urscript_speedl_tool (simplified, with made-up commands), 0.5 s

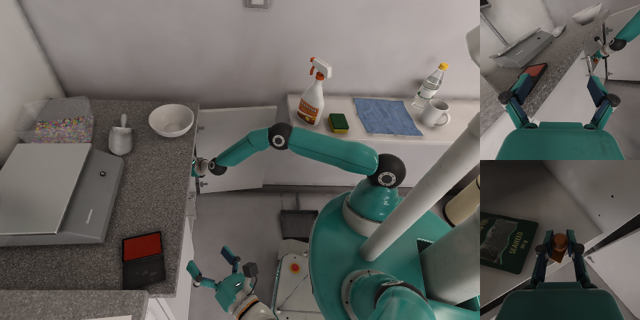R -211 973 782, -73 56 39, 48 0 88, 23. L -46 686 275, -63 7 78, 72 44 54, 96. Camera 1048, 4 76 65, 100 -5 0

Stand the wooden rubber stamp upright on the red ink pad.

right: speedl(in_tool([-0.049, -0.053, -0.181, 0.23, -0.01, -0.18]), a=5)
right: rq_move(255)
left: speedl(in_tool([0.000, 0.000, 0.000, 0.00, 0.00, 0.00]), a=5)
left: rq_move(0)
